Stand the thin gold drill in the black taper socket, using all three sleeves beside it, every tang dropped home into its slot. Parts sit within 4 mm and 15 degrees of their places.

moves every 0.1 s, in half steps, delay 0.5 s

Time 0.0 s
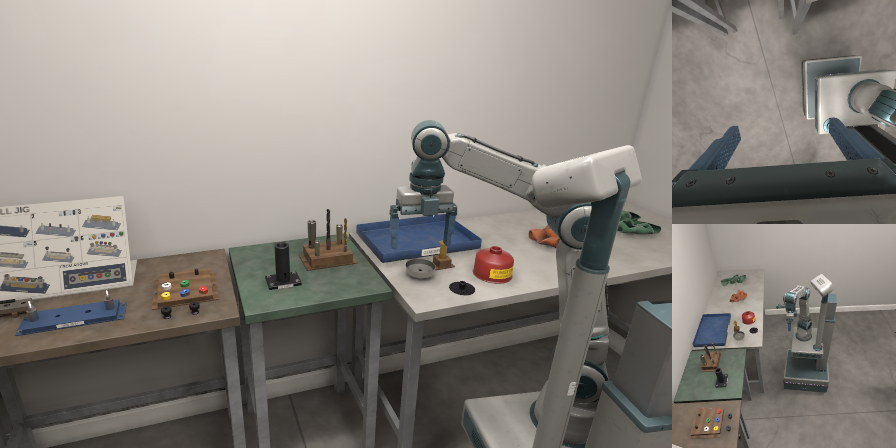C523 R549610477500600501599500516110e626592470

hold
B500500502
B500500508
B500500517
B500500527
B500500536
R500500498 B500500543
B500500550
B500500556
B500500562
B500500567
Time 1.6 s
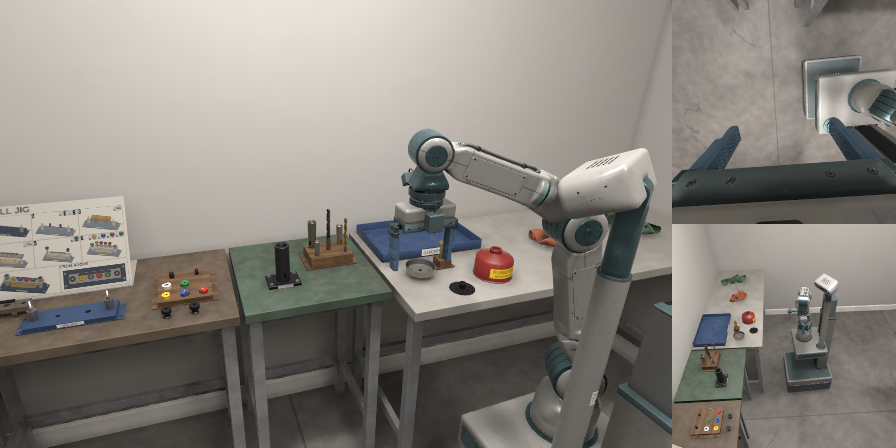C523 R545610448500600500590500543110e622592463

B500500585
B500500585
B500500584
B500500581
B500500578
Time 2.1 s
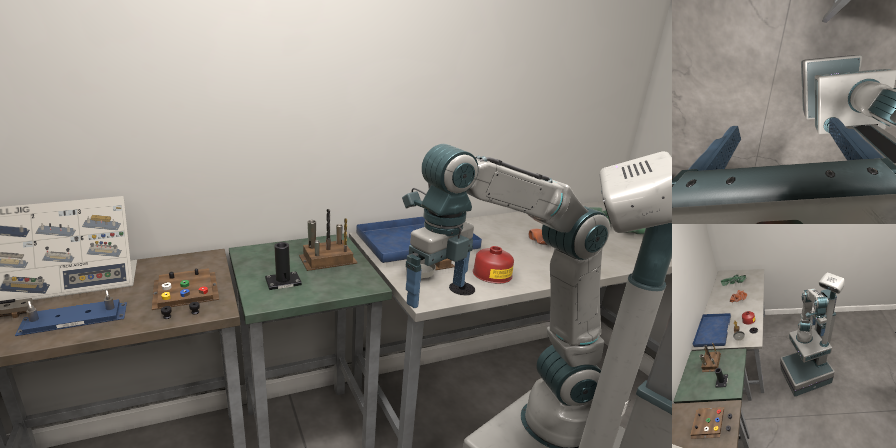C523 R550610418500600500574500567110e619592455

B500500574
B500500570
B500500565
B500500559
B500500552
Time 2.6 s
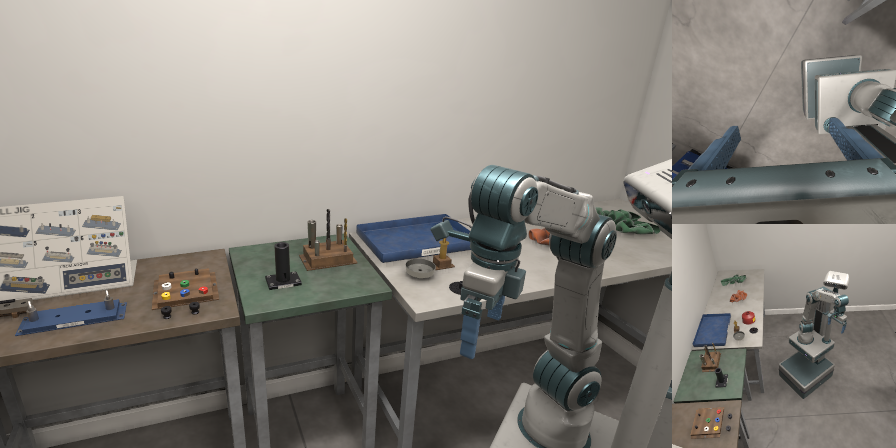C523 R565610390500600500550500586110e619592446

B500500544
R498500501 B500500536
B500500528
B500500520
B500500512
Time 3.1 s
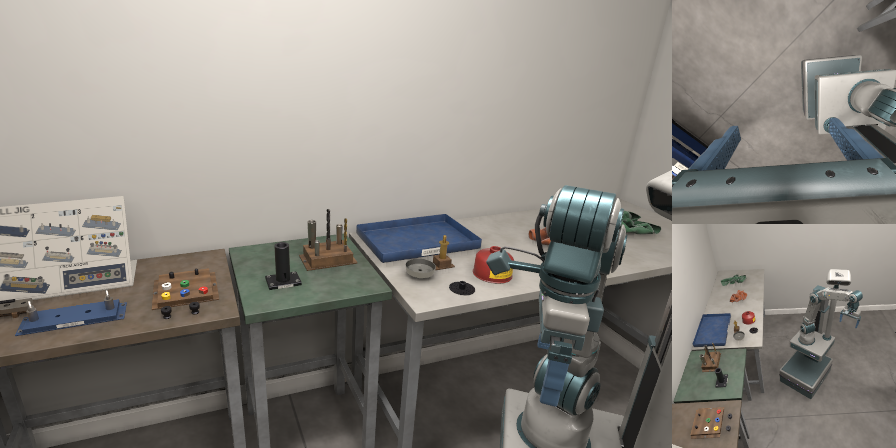C523 R580610374499600500530500595110e621592440

R500498502 B501500505
B506500500
R498500501 B515500499
B525500499
B534500499
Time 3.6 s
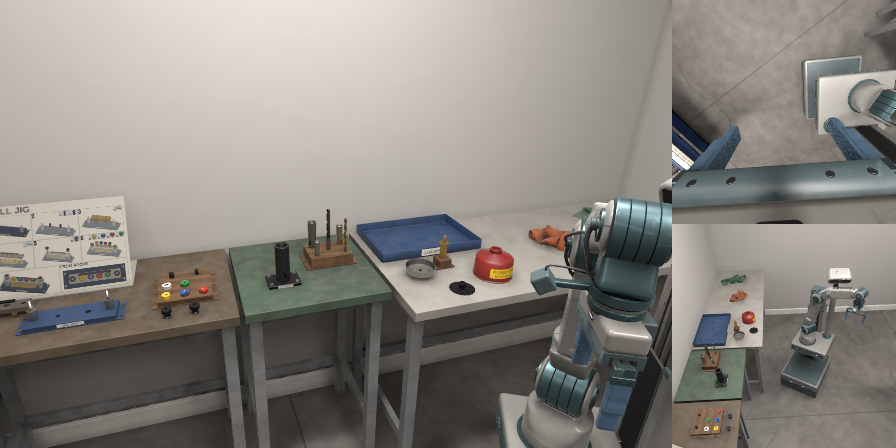C523 R589610367499600500519500598110e622592437

B542500500
B549500500
B556500500
B561500500
B565500500
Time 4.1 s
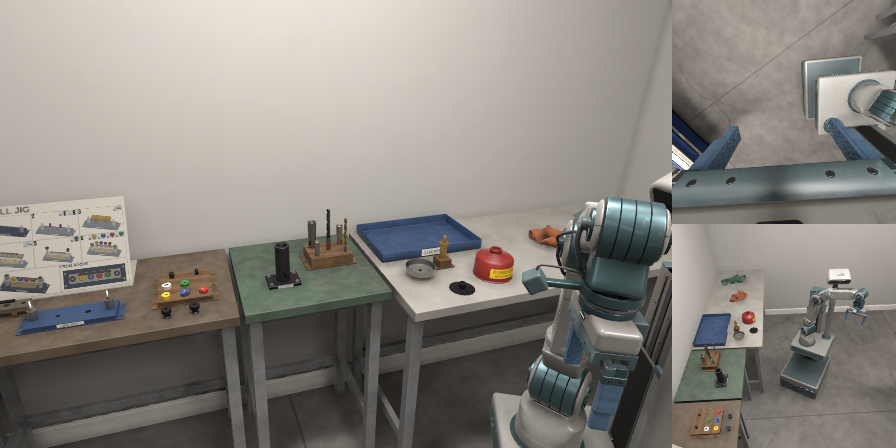C523 R581610368499600500519500598110e613592439

B568500500
B570500500
B570500500
B569500500
B567500500
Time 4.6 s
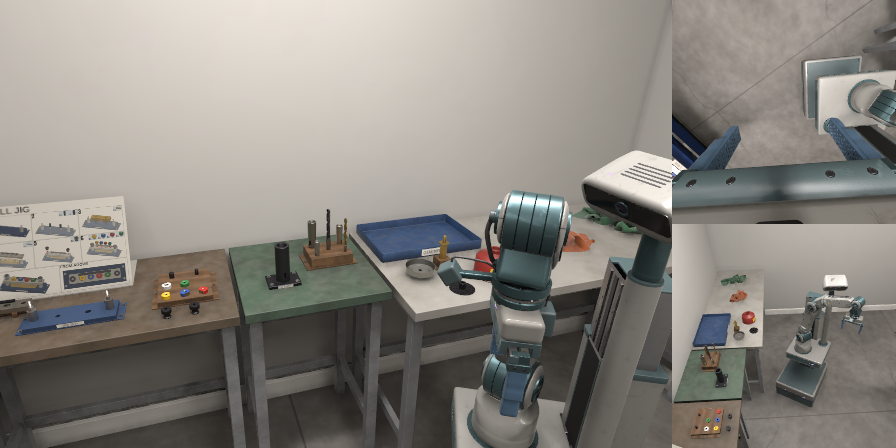C523 R549610374499600500519500598110e583592445

B563500500
B558500500
B553500500
B546500500
B538500500
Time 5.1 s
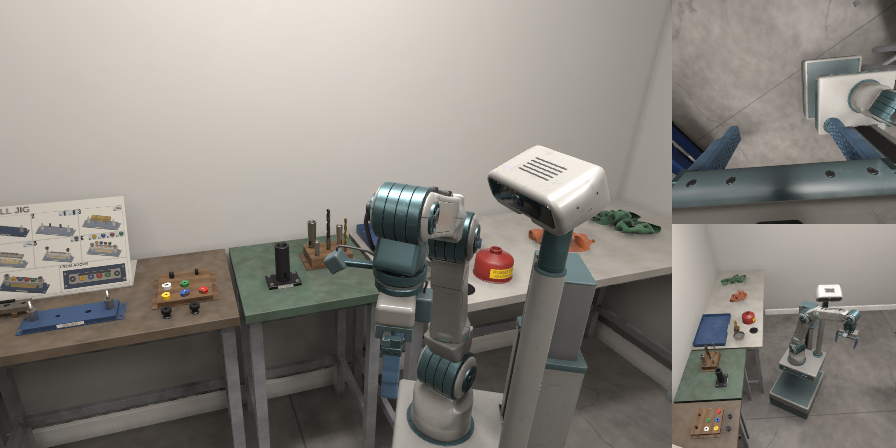C523 R516610381500600500519500598110e546592452

B529500500
B520500500
B510500500
hold
hold
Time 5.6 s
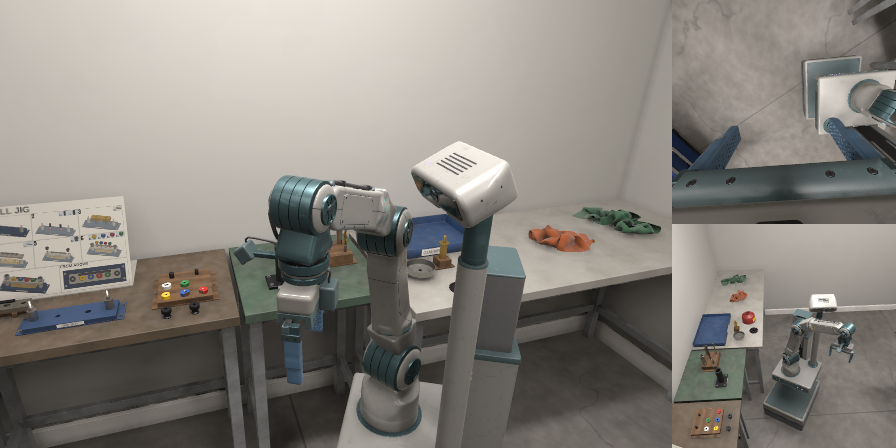C523 R485610387500600500519500598110e519592457

hold
R500500500
hold
hold
R500498500
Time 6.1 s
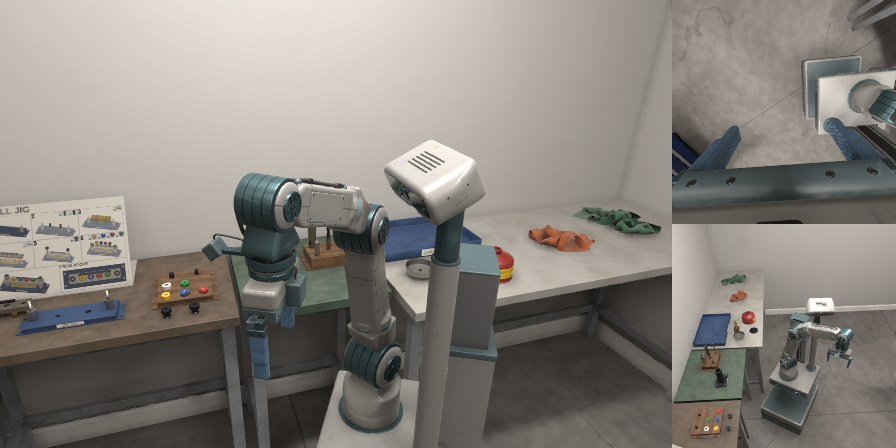C523 R481610387500600500519500598110e514592458

R500492500e500492500
R500482500e500482500
R500474502e501472502
R500466502e501464502
R500458500e500458500
R500452500e499458498
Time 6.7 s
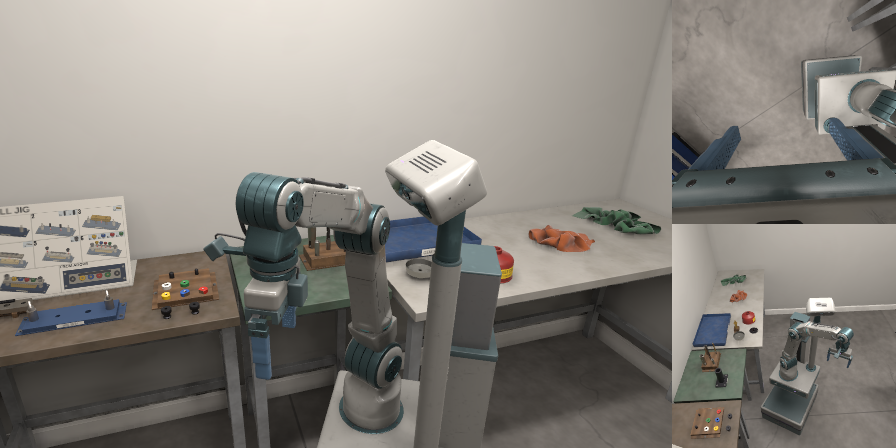C523 R481609387500600500519500598110e514591458

R500448500e497460495
R500450500e497460495
R500456500e498458500
R500460500e500458502
R500458502e500458500
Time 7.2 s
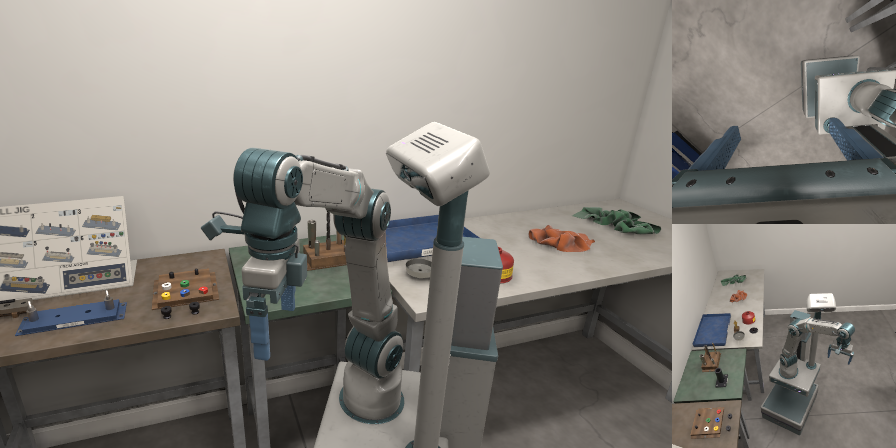C523 R481598387499600500519500598110e514582457

R500460500e502458500
R500458500e502458500
R500460500e501458502
R502458500e500458500
R500458500e500458500
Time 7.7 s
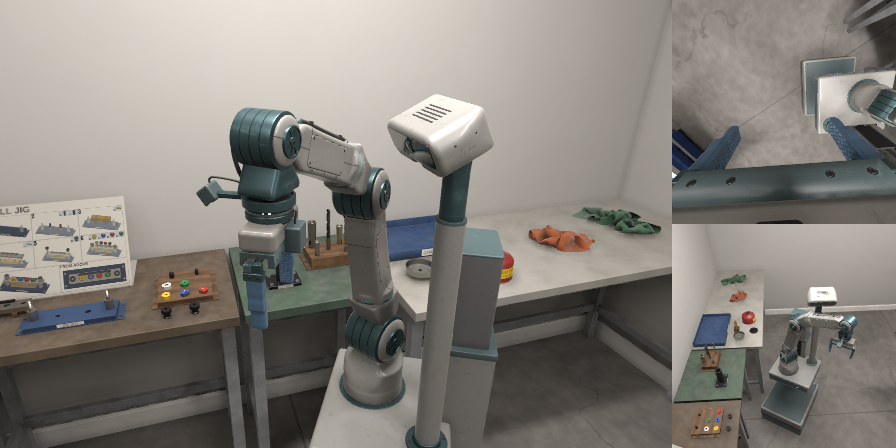C523 R480587387500600500519500598110e513571457

R500456500e500458500
R500458502e500458502
R500458502e500458500
R500460500e502458500
R500460500e500458500
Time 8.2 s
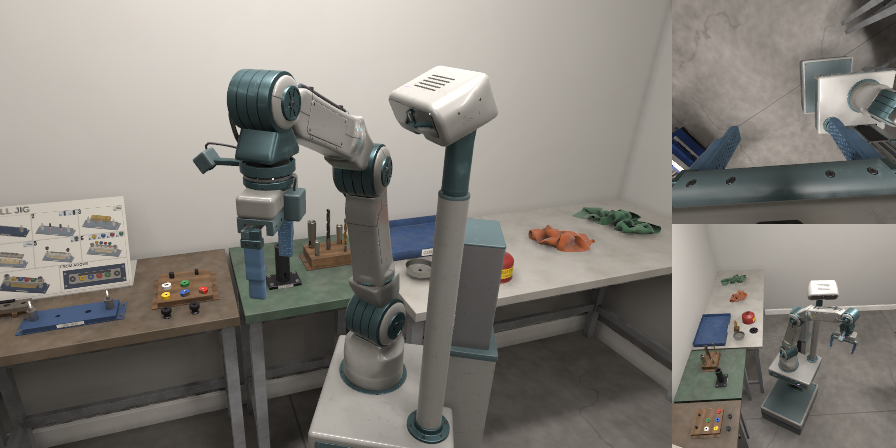C523 R480574387499600500519500598110e514559457

R500458500e500458500
R500456502e500458500
R500458500e500458500
R500458500e500458500
R500460500e500458500
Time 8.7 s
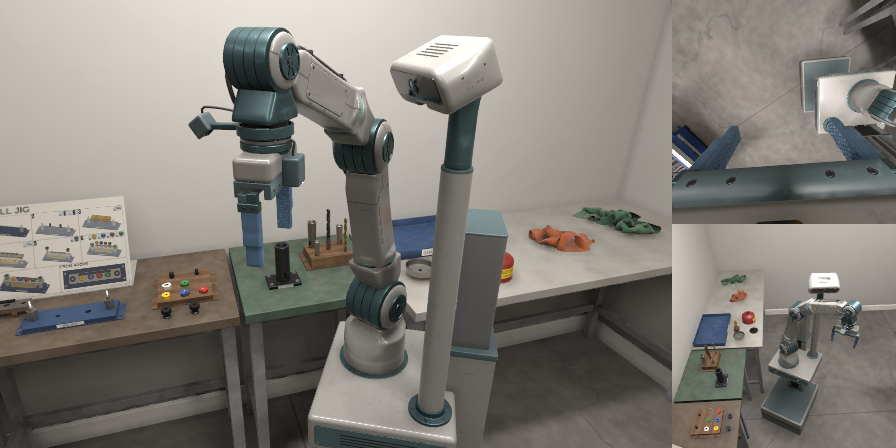C523 R481564387500600500519500598110e514548457

R500458500e500458500
R500456500e500458500
R500458500e500458500
R502464500e501458502
R501470502e504458507
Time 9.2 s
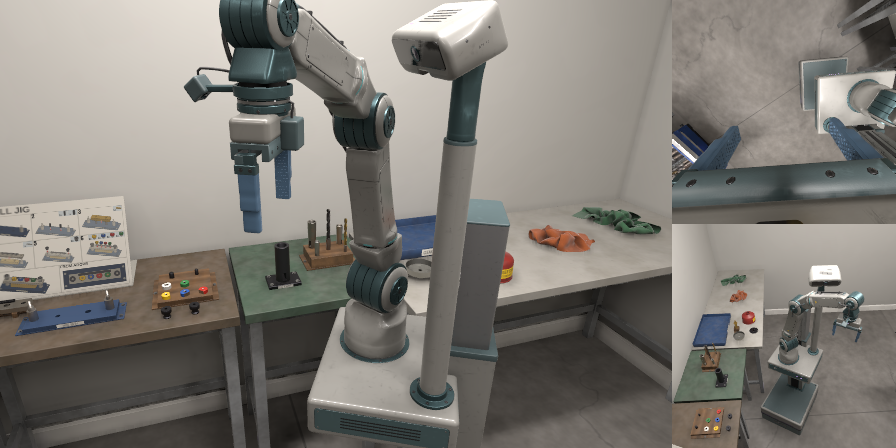C523 R480552387500600500519500598110e514537457

R500478502e504466507
R500488500e501482502
hold
R500498500
hold
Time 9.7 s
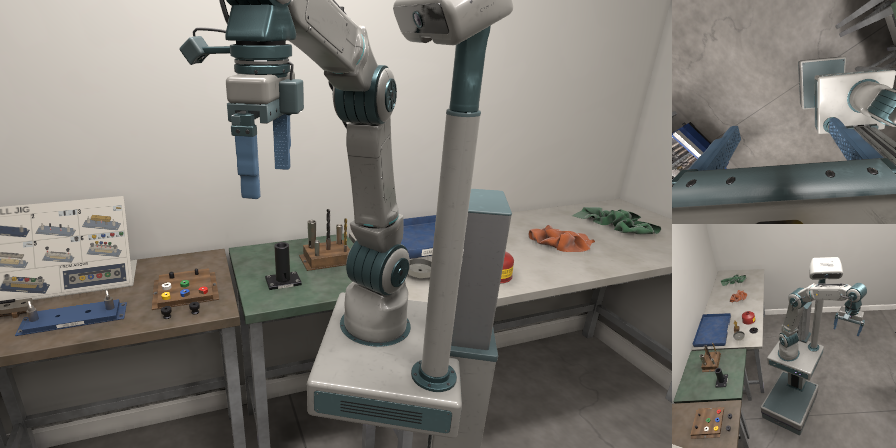C523 R481543387499600500519500598110e514525457

hold
hold
R492504515500504500500
R484510533500510500497
R471518561500518500500
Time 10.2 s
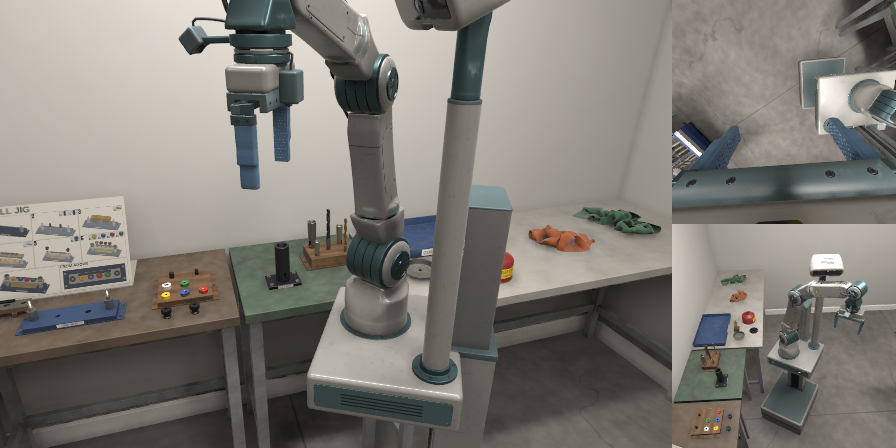C523 R481541387499600500519500598110e514523458

R462526583500524500497
R455530594500526500500
R454530596500526500500
R452530596500528500500
R454530596502528500495
R454532598502528500500
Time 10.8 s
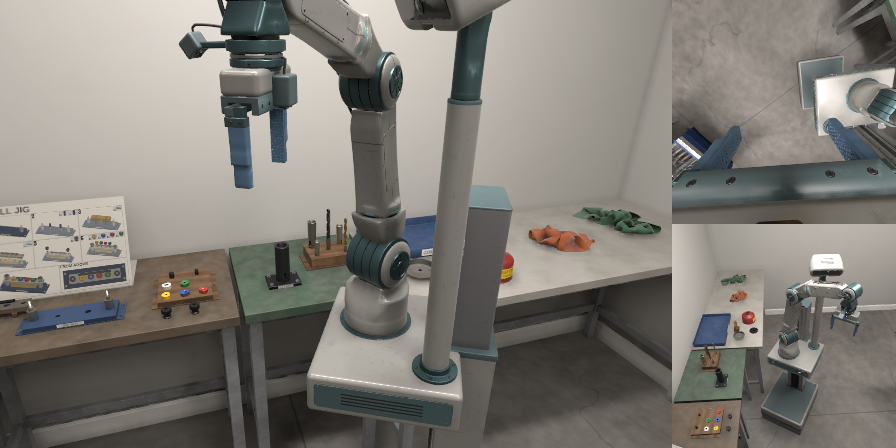C523 R476545396500600500528500596104e520521466

R454532598500528502500
R456532598500526502500
R460532597502526500495
R462532598502528500500
R464532600500528500500
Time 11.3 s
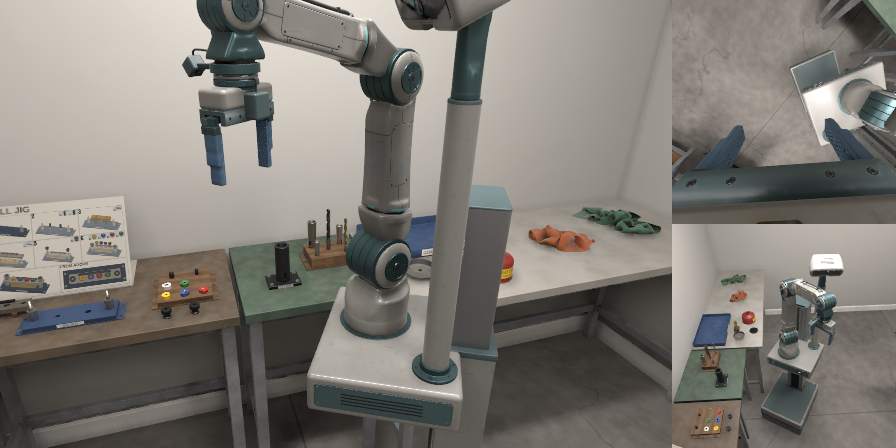C523 R464553422500600500552500586099e529521476

R468532601500528500500
R470534602502528500495
R471534602502528500500e498500508
R473534603502526500500
R477534604500526500500
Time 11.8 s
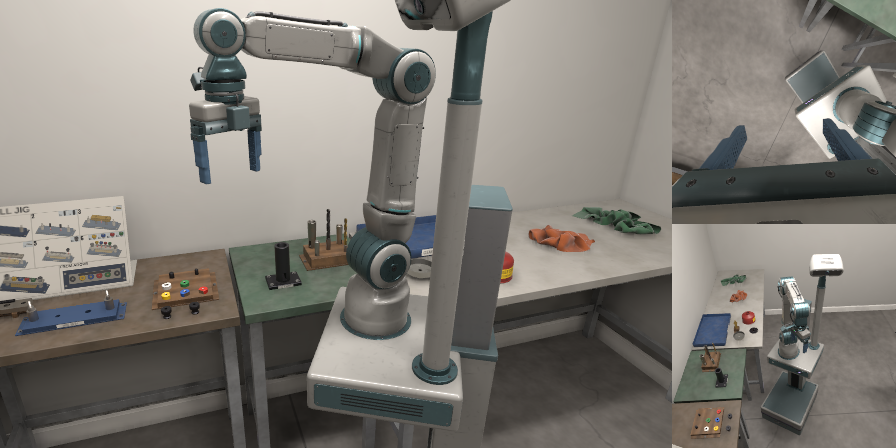C523 R453563452500600500574500568094e534522480

R481534604500528500495
R484534603502528500500
R487534604502528500500
R491534605502528500500
R493534605502528500495
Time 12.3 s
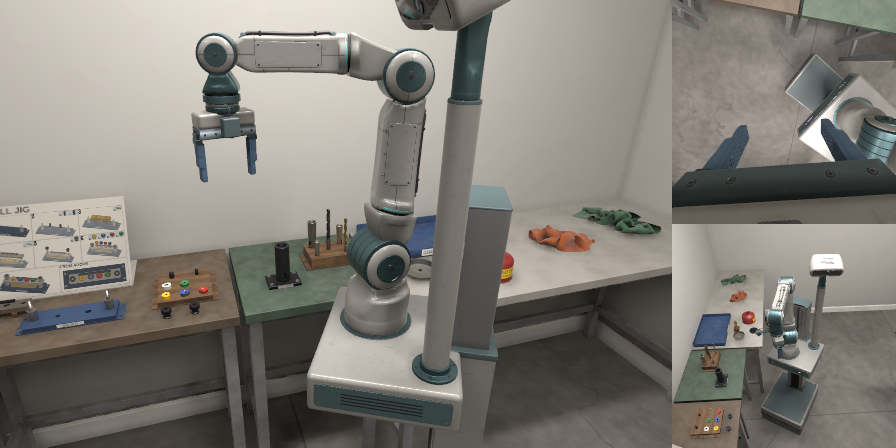C523 R446572477500600500587500549089e533521480

R495536606500528500500
R499536607500528500500
R504534606502526500500
R506534604502526500495
R510534605502528500500
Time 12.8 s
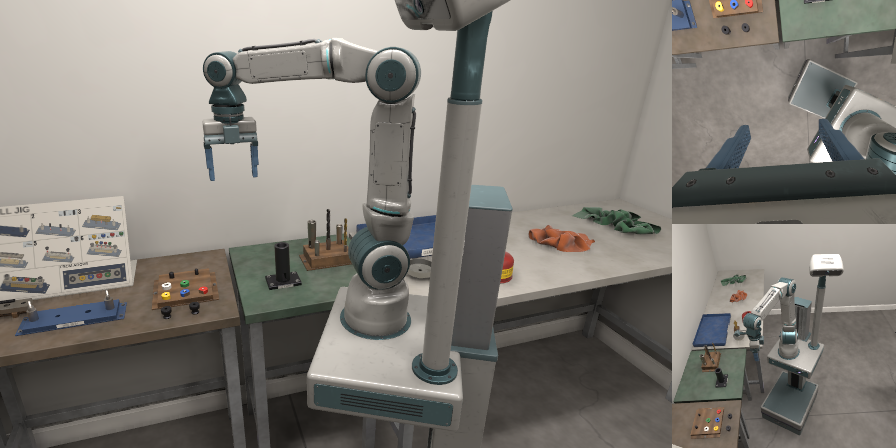C523 R443582507500600500597500522079e525521479

R512536606502528500500
R514536604502528500500
R518534605500528500495e427520524
R520534604500528500500e427526532
R522534604502526500500e433528541
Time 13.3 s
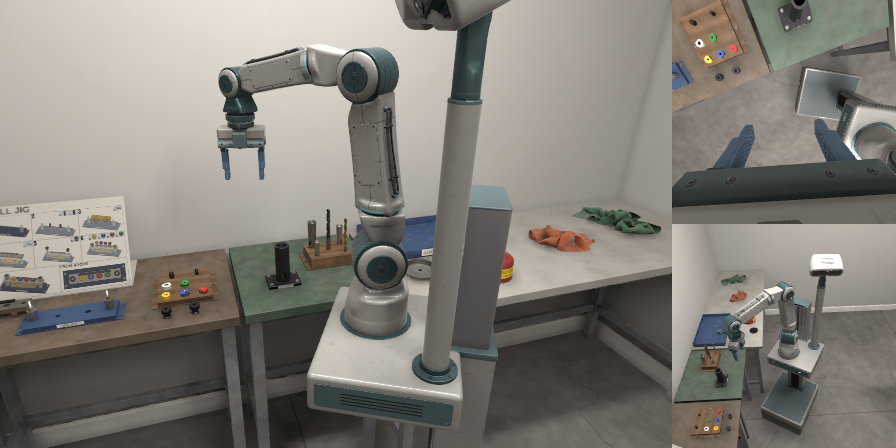C523 R444591536500600500600500497074e511522480

R527534603502526500500e439532549
R531534602502528500495
R534534601500528500500
R535534601500528500500
R538534600502528500500
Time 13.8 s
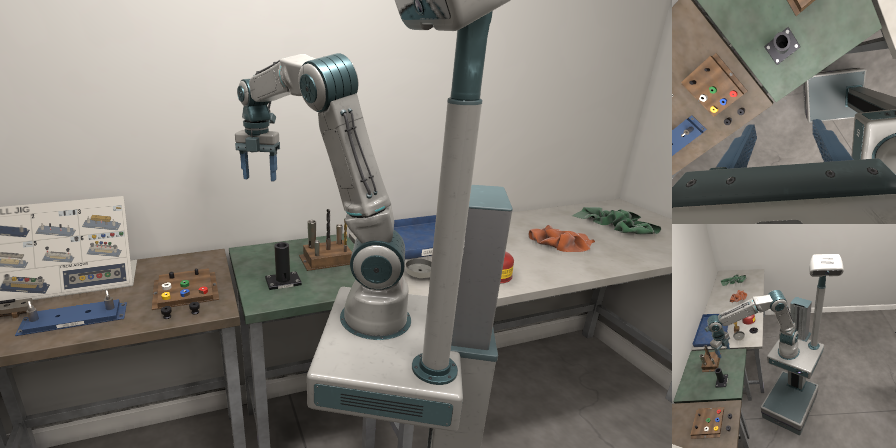C523 R449600561500600500596500474069e491528488

R538534598502528500495
R538532598502528500500
R540532598500526500500
R540534598500526500500
R542534599502528500495
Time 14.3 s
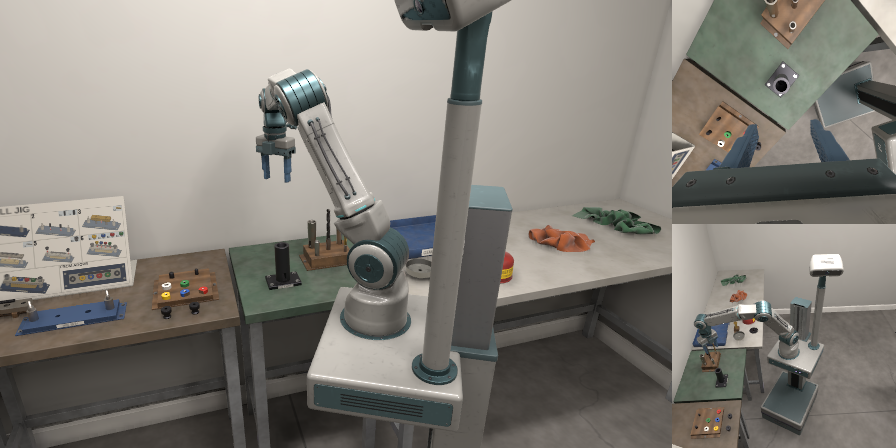C523 R459610591500600500585500448064e479539507

R541538596502528500500
R538544589501526502500
R527558568501524502500
R517568541500522500500
R508558518500514498500
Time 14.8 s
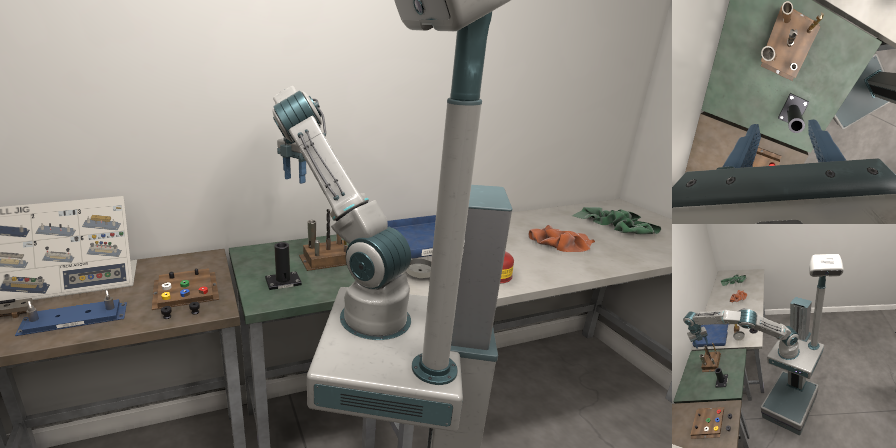C523 R470619617501600500569499428054e478555530

R503542505502504500497
R500520500502500500497
hold
R498500500
hold
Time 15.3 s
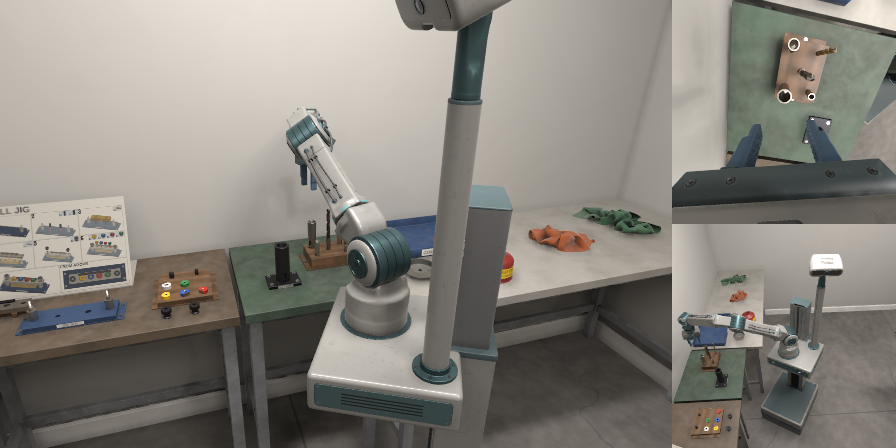C523 R477633633500600499553499415054e482570546

hold
hold
hold
R502512499
R505528497
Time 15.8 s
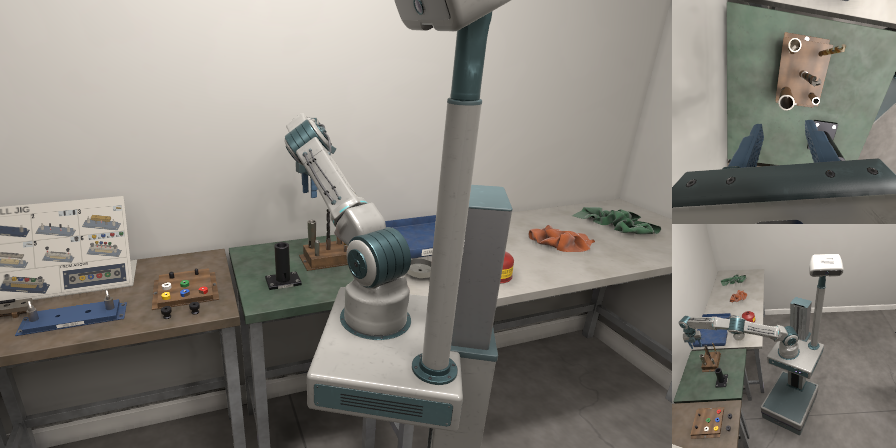C523 R476636633500600500553500415051e481570545

R507554498e487516501
R507572498500502500500e485524505
R505582497e486526507
R505580497e489528510
R502566499
R500552500
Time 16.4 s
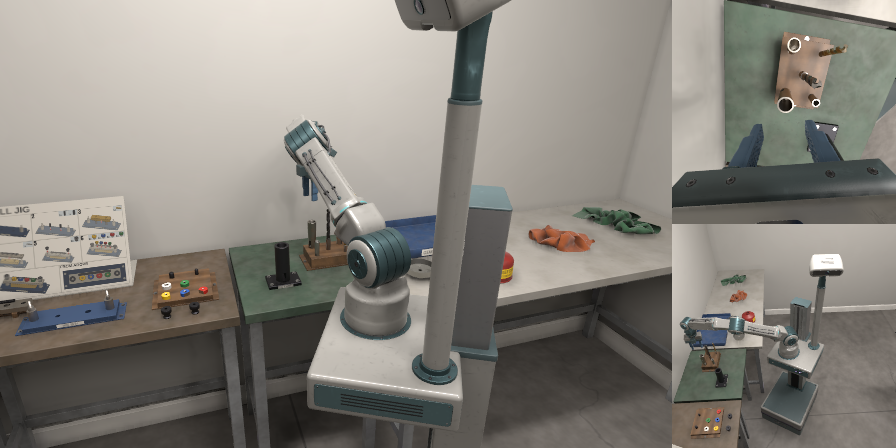C523 R477645632500600500553500415051e480572545

R502536500
R502528499
R500516500
hold
hold
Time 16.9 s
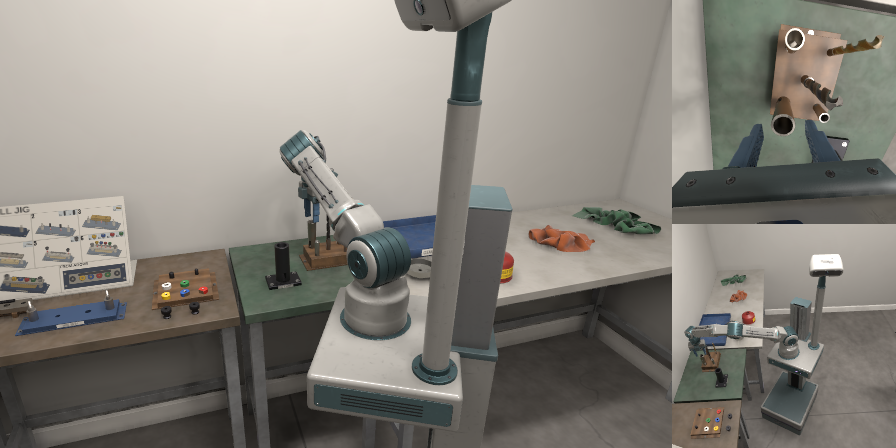C523 R478662632500600500552500415051e477579548

hold
R500498500500500500493
R498498500500500500460
R500498500500500500460
R500498500500500500490
R500498500500500500490
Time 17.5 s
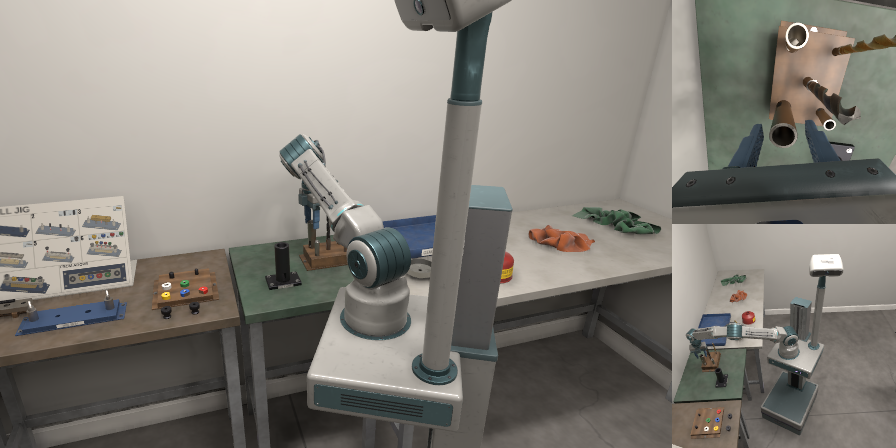C523 R478666632500600500552500415051e477581548

R500496500500500500490
R500482500
R500462500500496500500
R500432500502484500500
R499404498502472500500
R495392488500468502500
R488398474500466500500
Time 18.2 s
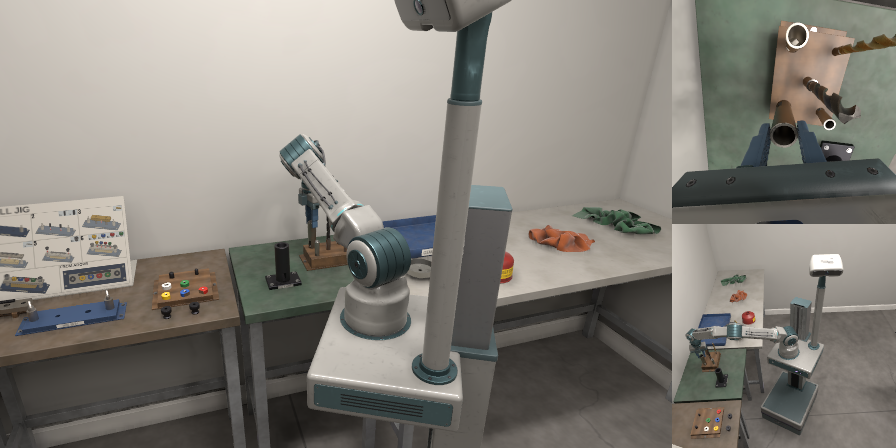C523 R478665632500600500552500415032e477580548

R477416451500464500500
R466432428500466500500
R459446414500466500500e480430421
R458454410500466500500
R456460407500466500500
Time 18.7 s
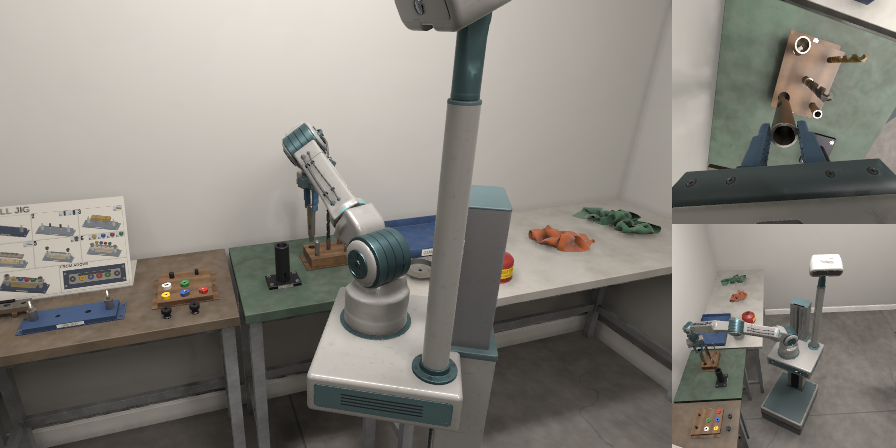C523 R477642630500600500571500429032e480568543

R458460408500466500500
R460462408498466500500
R461470415498468500500
R467496432500472500500
R477520451500478500500
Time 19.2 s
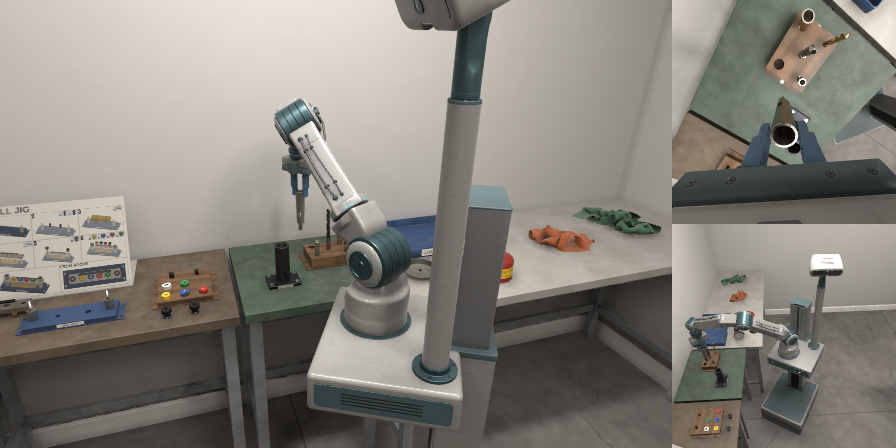C523 R467629611500600501588500453032e477550523

R488534472498484500500
R496534489500490500500
R500520498
R500504500
hold
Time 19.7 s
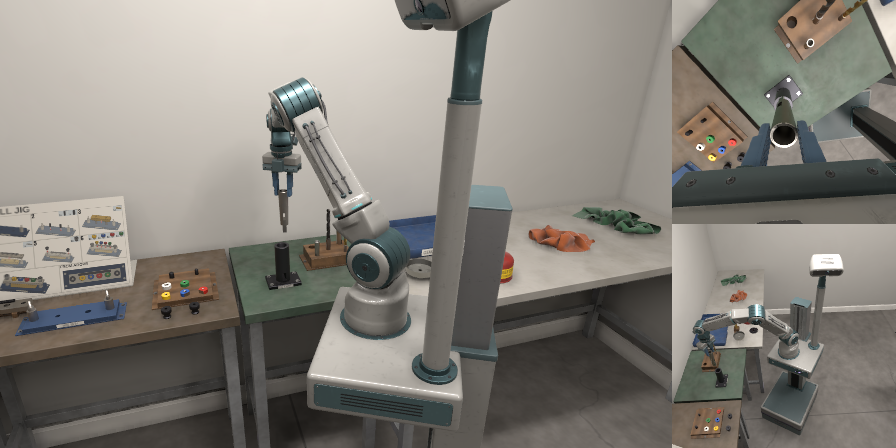C523 R457625588500600501598500482032e479539507

hold
R502504500498502500500
R502512500
R500522500
R500532500
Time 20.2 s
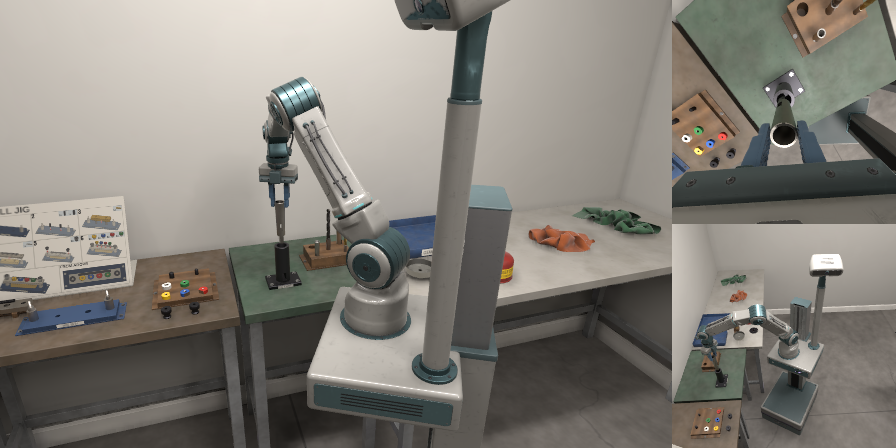C523 R456630587500600501599500486032e478540507

R500550498
R502568499
R500582500
R500586498e470536524
R502572499
R500552498
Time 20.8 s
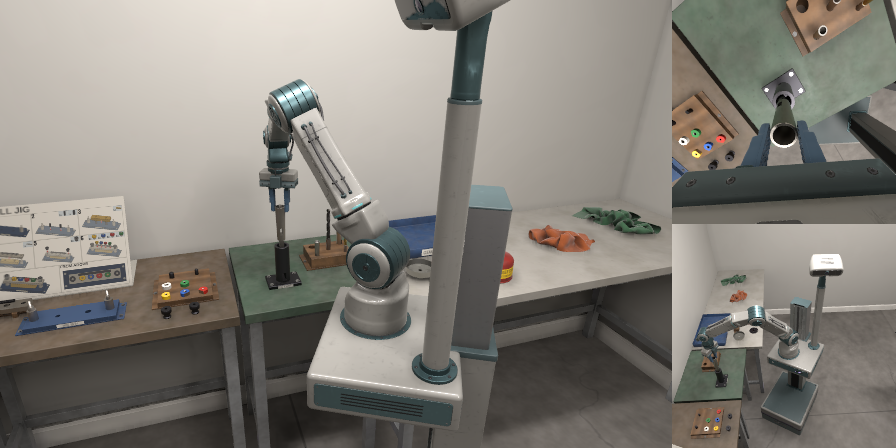C523 R456636587500600500599500485032e476543510

R502538499
R500532498
R500518498
hold
R502502499
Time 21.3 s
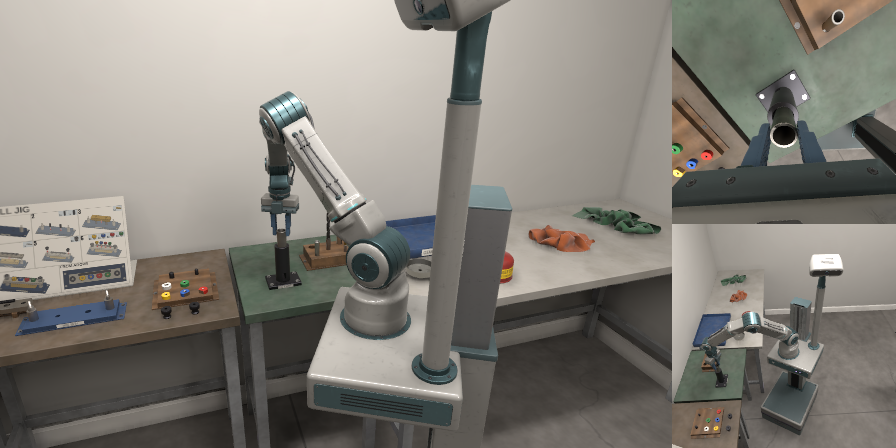C523 R456658587500600500599500485032e470550516

hold
R502504499500500498512
hold
R500502500
hold
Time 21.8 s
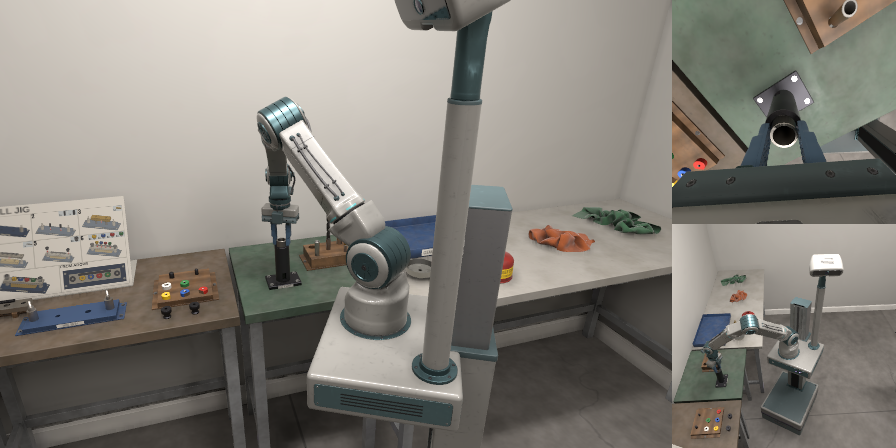C523 R456663587500600500599500485032e469552517

R500496500
R500482500
R501464502
R508440510500498502500
R518424521
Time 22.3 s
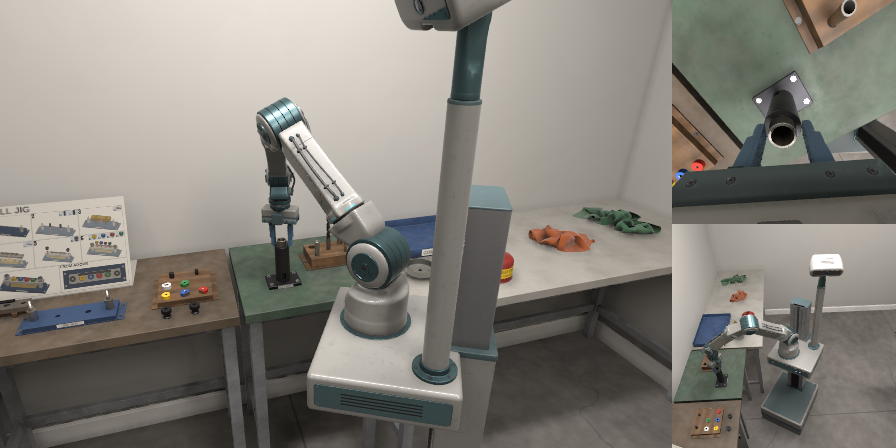C523 R456663587501600500599500485044e469553517

R537434544498496500500
R555456564498494500500
R565478579
R569490582500496500500
R571494583502494500500
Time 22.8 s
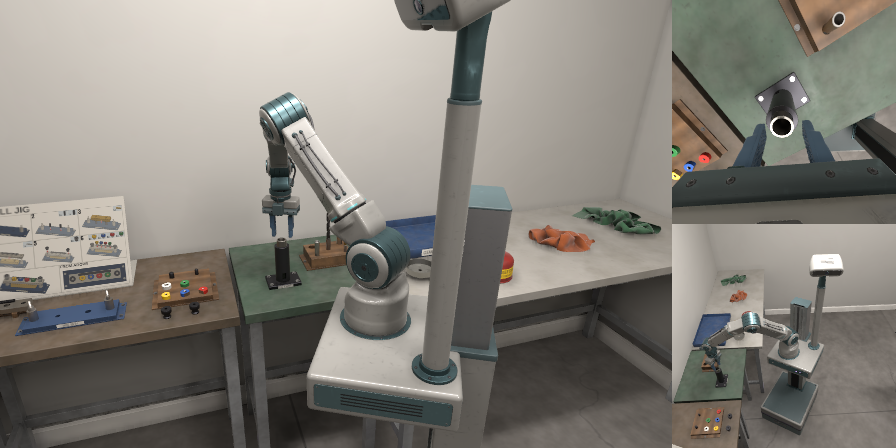C523 R458651589500600500599500486044e473548515

R571494583502494500500
R571492583500496500500
R570494585500496500500
R568498584502496500500
R569504580502494500500
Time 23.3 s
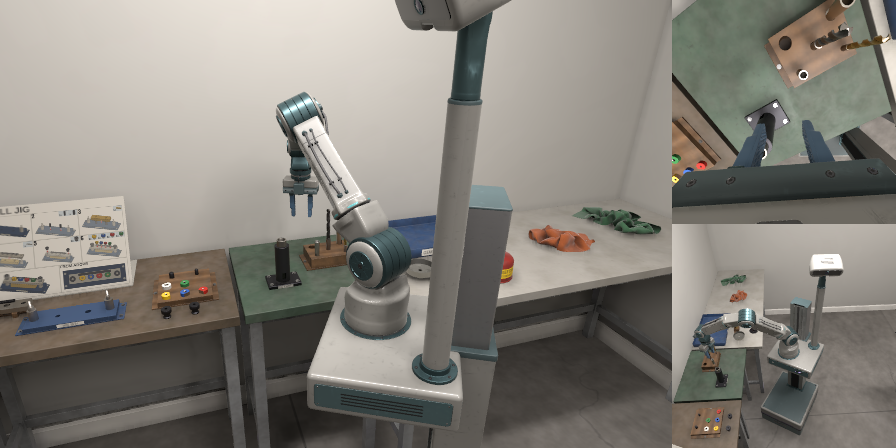C523 R477644611500600500600500491044e480552528

R563524573
R553552562500496500500
R533580543500494500500
R517594523
R504586507502498500500e493542519
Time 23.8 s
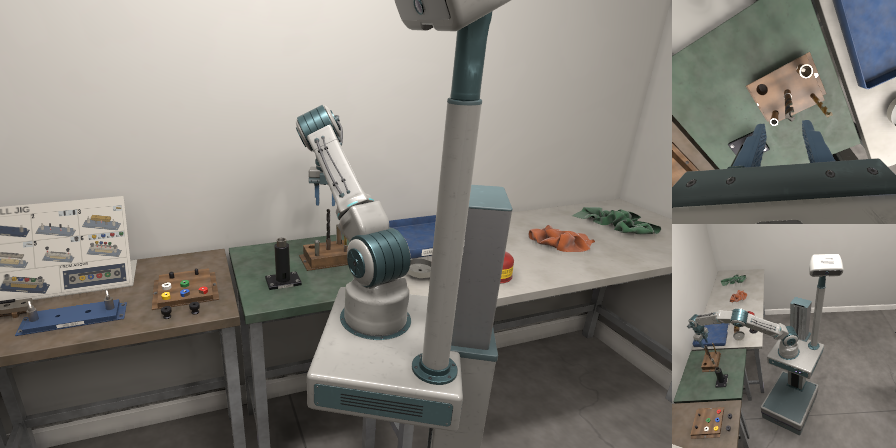C523 R496644633500600500600500496044e491563546

R500570500502498500500e491532512
R499552498e494520507
R500538498e499516506
R500518500e499510506
R500506500
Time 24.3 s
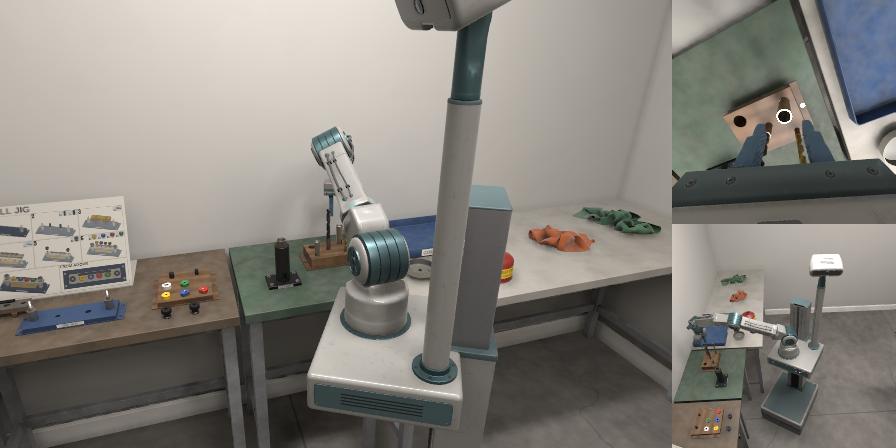C523 R503663641500600500600500499044e497579557

hold
hold
R500500500500500500460
R500500500500500500460
R500500500500500500461
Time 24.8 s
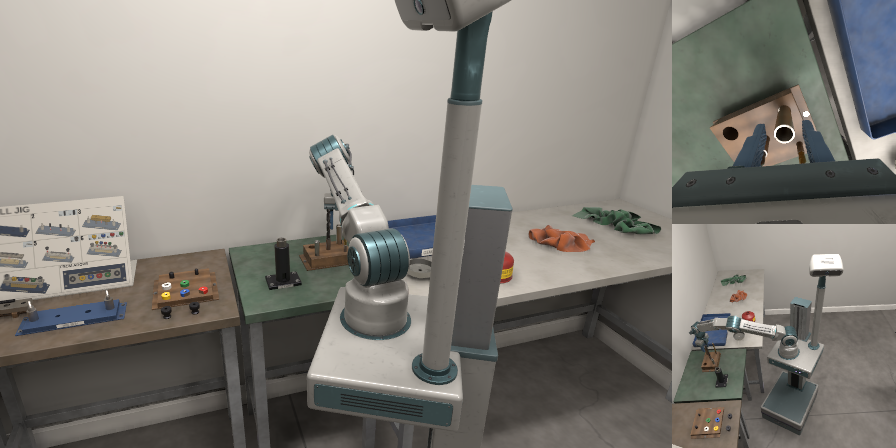C523 R503672641500600500600500500044e496583558

hold
R500490500
R500476500
R500452500500506500500
R500424498500514500500
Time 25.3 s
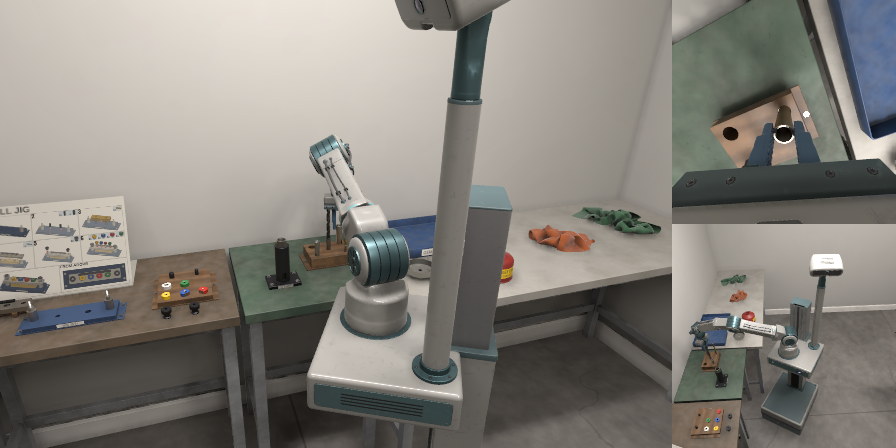C523 R503672641500600500600500500024e496583558

R497404497500518500500
R489398495500520500500
R471410491500520500500
R449432482500520500500
R431450471500520500500
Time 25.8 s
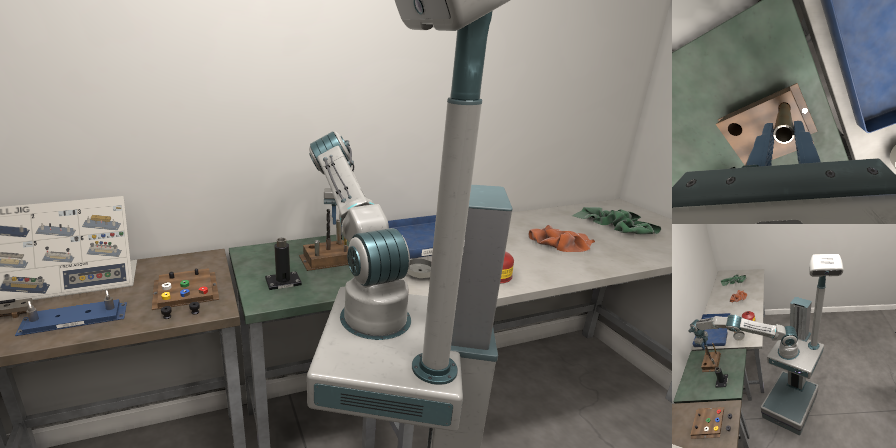C523 R503660641500600500600500493024e496578557

R419462462500522500500
R417466453500522500500
R418468446500522502500
R422468438498520501500e454466444
R430466432498520500500
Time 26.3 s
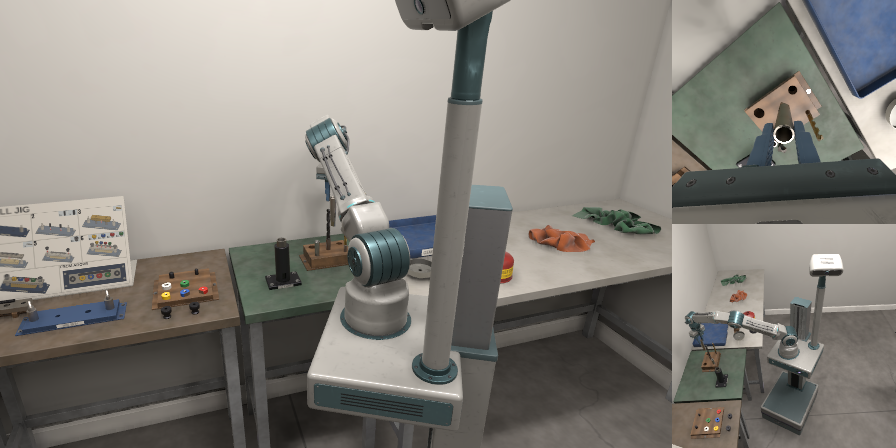C523 R493642637500600500597500476024e492569550

R438466425500522500500
R445466419500522500500
R455466413498522500500
R460468410498522500500
R470470411500520500500
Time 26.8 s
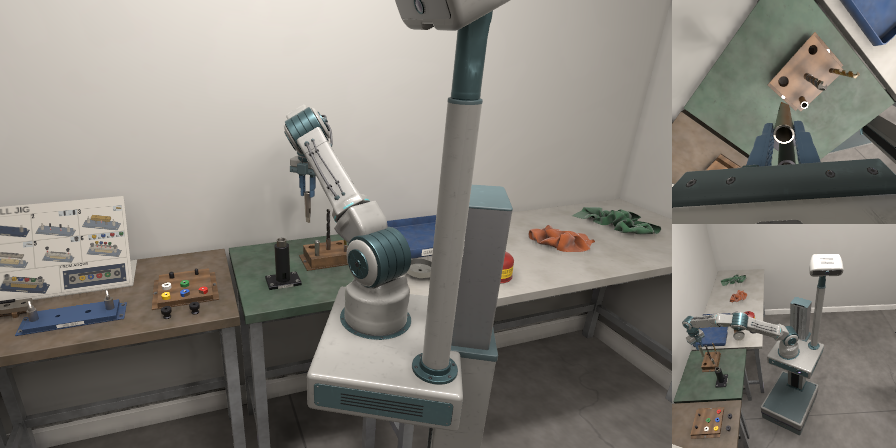C523 R470632620500600500589500455024e479559536

R478474412500518500500
R484492428500518500500
R490520448498516500500
R493538470498512500500
R497540487
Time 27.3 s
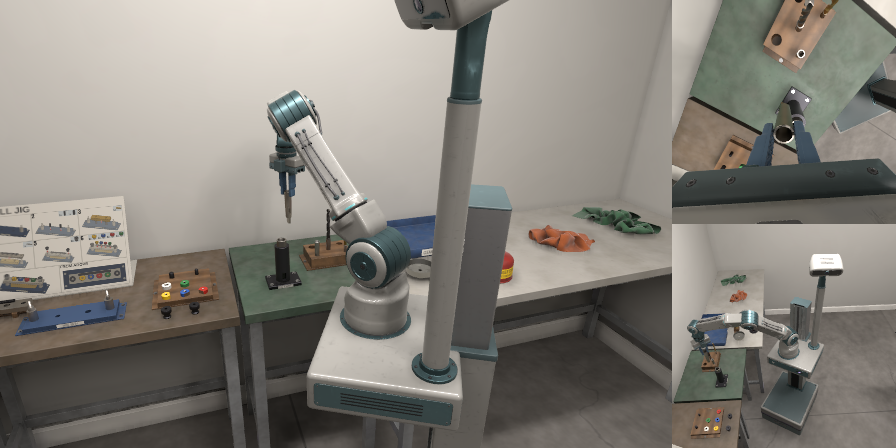C523 R459625599499600500580501440024e475546515

R501528496500502500500
R500512500
hold
hold
hold
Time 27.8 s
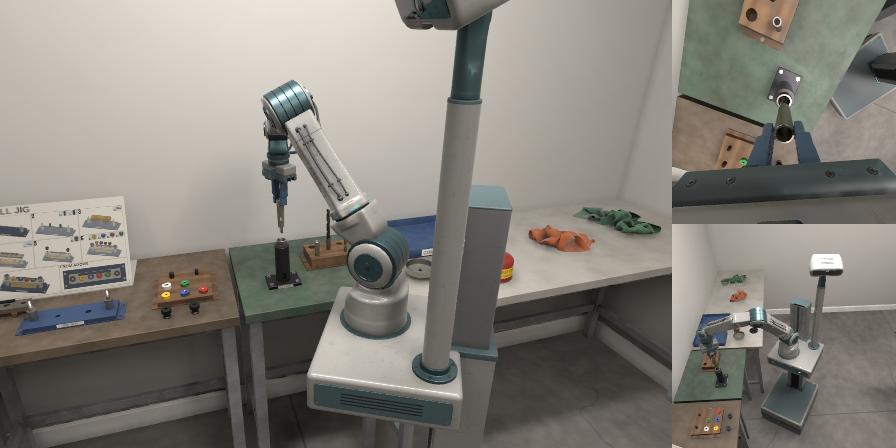C523 R456631587499600500572500430024e474542506

R500504500502500500500
R500510502
R500518500
R500526500
R502538500
R502552500
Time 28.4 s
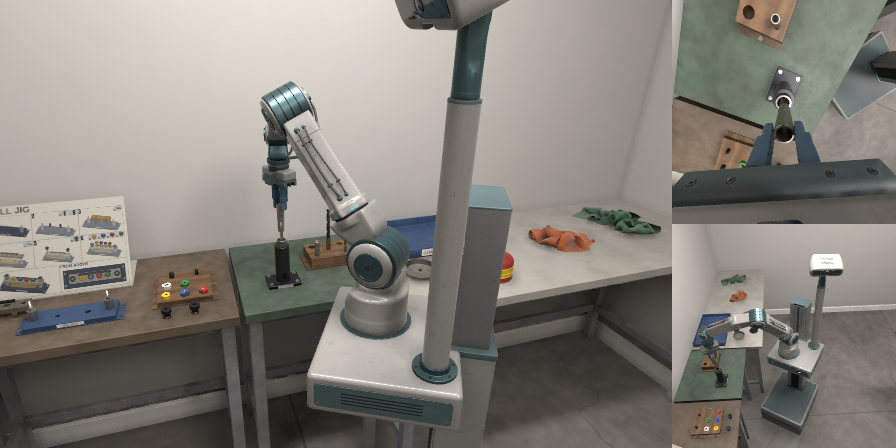C523 R456632587499600500572501430024e473542506

R500566500
R500570500e474530514
R500560498e476528513
R500544498e485520511
R500534500e491514510
